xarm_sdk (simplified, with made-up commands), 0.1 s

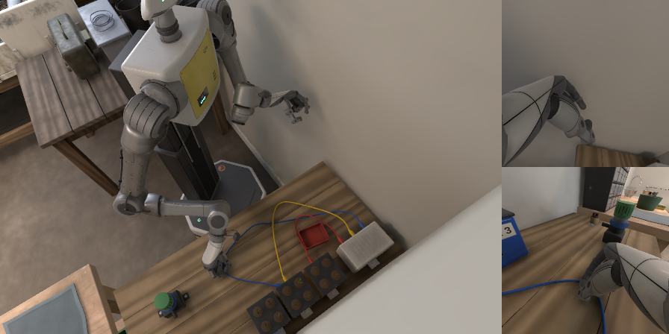R 321 -510 855, 41 -20 -89, -44 -90 0, 0, tips 19 44 124, 19 58 125, 7 48 68, -11 46 61. L 464 56 1145, 77 -28 -57, -34 -94 0, 13, tips 16 -30 122, 18 -71 123, 7 -47 80, -11 -43 71. Base. Camera 580 -657 2023, -23 45 -86, 94 32 -9
right.set_servo_cartesian([320.8, -509.9, 855.2, -179.8, -27.0, -26.4])
right.set_gripper_position(0)
right.move_thumb(18.5, 44.5, 123.8)
right.move_index(19.2, 57.5, 125.2)
right.move_middle(7.2, 48.5, 67.9)
right.move_ring(-10.7, 46.2, 60.7)
left.set_servo_cartesian([464.5, 55.7, 1144.7, -179.8, -55.0, -20.2])
left.set_gripper_position(107)
left.move_thumb(16.3, -29.9, 122.1)
left.move_index(17.7, -71.3, 123.3)
left.move_middle(7.1, -47.0, 80.0)
left.move_ring(-10.9, -43.5, 71.0)
base.move(0.0, 0.0, 0.0)

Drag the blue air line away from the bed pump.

right.set_servo_cartesian([293.7, -512.8, 853.8, -180.0, -26.4, -30.5])
right.move_thumb(19.5, 53.6, 120.2)
right.move_index(20.9, 48.4, 120.1)
right.move_middle(7.1, 48.4, 68.3)
right.move_ring(-10.6, 45.6, 60.9)
left.set_servo_cartesian([464.6, 55.6, 1144.7, -179.9, -55.0, -20.2])
left.set_gripper_position(104)
left.move_thumb(16.4, -29.8, 122.1)
left.move_index(17.7, -70.6, 122.9)
left.move_middle(7.0, -47.1, 80.2)
left.move_ring(-10.9, -43.5, 71.1)
base.move(0.2, -0.1, 0.0)
